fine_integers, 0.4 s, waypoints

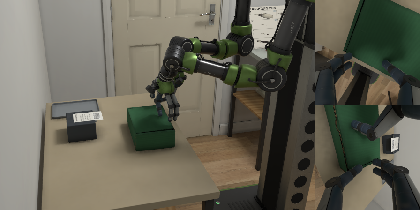R 495 -86 120, 70 6 -71, 72 -3 70, 23, tips 0 -20 145, 12 20 147, -12 19 147. L 490 48 102, 0 21 -98, 31 -93 -20, 69, tips 0 43 145, 12 -43 146, -12 -43 147. Base. Camera 836 1301 754, -22 -88 -42, -97 24 0
49453,-8624,12000,17946,17827,7961,2259,0,-2023,14524,1151,1960,14660,-1151,1931,14654,48992,4802,10240,-28940,-4621,-523,6858,0,4262,14469,1151,-4271,14639,-1152,-4342,14659,0,0,0

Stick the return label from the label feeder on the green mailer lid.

60286,-10954,12201,17577,17873,8122,2235,0,-1956,14567,1152,1948,14639,-1152,1962,14636,48951,4827,9328,-28913,-4598,-510,6960,0,4357,14572,1151,-4304,14627,-1151,-4332,14667,-1,0,1
